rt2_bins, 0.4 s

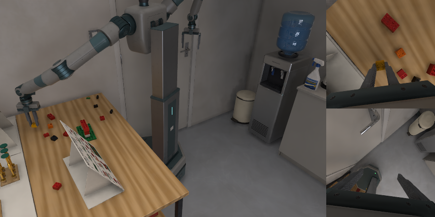R -42 -537 326, 0 0 -100, -95 -31 0, 128. L 460 745 54, 0 1 -100, -78 -62 -1, 30. Base. Camera -1019 1406 1030, 46 -71 -53, -84 -55 0

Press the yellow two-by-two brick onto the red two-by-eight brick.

0 127 128 128 128 128 128 0 65 97 154 129 128 148 213 128 128 128
